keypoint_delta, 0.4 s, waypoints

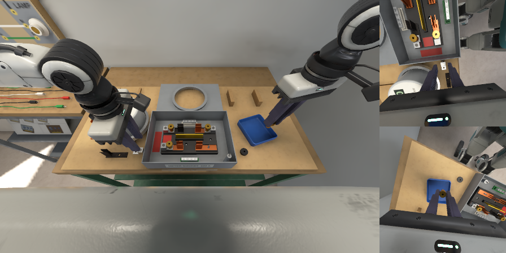R 267 333 234, 0 100 1, -96 0 -27, 22. L -172 373 180, 0 100 0, 1 0 -100, 34. Base. Head 0 57. Camera 474, 0 84 54, 100 0 0

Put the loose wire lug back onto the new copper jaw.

R500500500480500495521500506 L490535500497500499497500499 B500500500 E500499
